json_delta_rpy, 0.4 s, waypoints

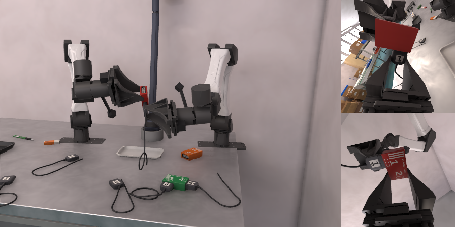R 287 -3 248, -11 99 12, -86 -15 48, 44. L 312 26 199, 11 -99 -11, -50 4 -86, 34. Camera 1211 153 411, -97 -6 -24, -6 100 1

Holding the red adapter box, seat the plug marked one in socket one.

{"right": {"position": {"x": -0.1, "y": 0.2, "z": -1.0}, "rotation": {"roll": 0.1, "pitch": 0.1, "yaw": -0.1}, "grip": 0.46}, "left": {"position": {"x": -2.3, "y": -0.1, "z": 0.9}, "rotation": {"roll": -0.2, "pitch": -0.2, "yaw": -0.4}, "grip": 0.32}}
